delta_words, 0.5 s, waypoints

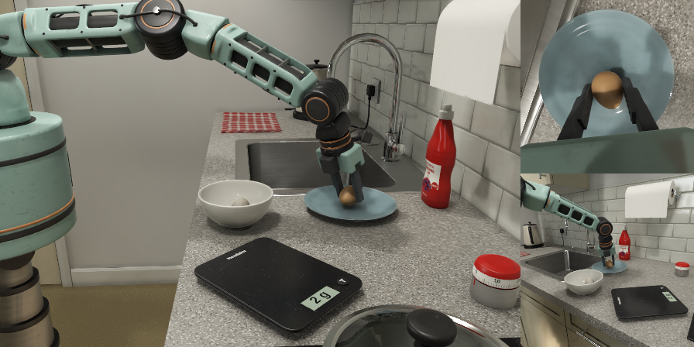R 197 364 897, 30 94 12, 64 -11 -76, 40. Camera 387, 0 32 95, 100 0 0

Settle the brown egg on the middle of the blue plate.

R right 1 down 6 tipaway 0 close 3
